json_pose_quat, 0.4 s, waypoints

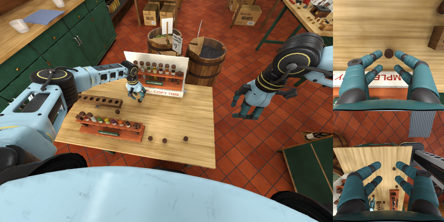R 384 -221 312, 0 0 -100, -100 2 0, 30, tips 19 -23 131, 19 23 131, -19 23 131, -19 -23 131. L 561 268 66, 0 0 -100, 0 100 0, 25, tips 18 21 131, 19 -21 131, -19 -21 131, -19 21 131. Base. Head 9 59. Camera 121 10 686, 50 8 -86, 16 -99 0
{"right": {"position": [0.384, -0.221, 0.312], "rotation": [0.000, 0.702, -0.713, 0.001], "gripper": 0.030, "thumb": [0.019, -0.023, 0.131], "index": [0.019, 0.023, 0.131], "middle": [-0.019, 0.023, 0.131], "ring": [-0.019, -0.023, 0.131]}, "left": {"position": [0.561, 0.268, 0.066], "rotation": [0.000, 0.000, 1.000, -0.001], "gripper": 0.025, "thumb": [0.018, 0.021, 0.131], "index": [0.019, -0.021, 0.131], "middle": [-0.019, -0.021, 0.131], "ring": [-0.019, 0.021, 0.131]}, "base": [0.000, 0.000, 0.000], "head": [0.158, 1.037]}

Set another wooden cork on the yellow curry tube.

{"right": {"rotation": [0.004, 0.698, -0.716, 0.002], "index": [0.019, 0.024, 0.131], "middle": [-0.019, 0.022, 0.130], "ring": [-0.019, -0.022, 0.130]}, "left": {"position": [0.561, 0.269, 0.059], "rotation": [0.002, 0.004, 1.000, -0.002], "gripper": 0.020, "thumb": [0.018, 0.017, 0.131], "index": [0.019, -0.015, 0.131], "middle": [-0.019, -0.017, 0.131], "ring": [-0.019, 0.016, 0.131]}, "base": [0.000, 0.000, 0.001], "head": [0.160, 1.037]}
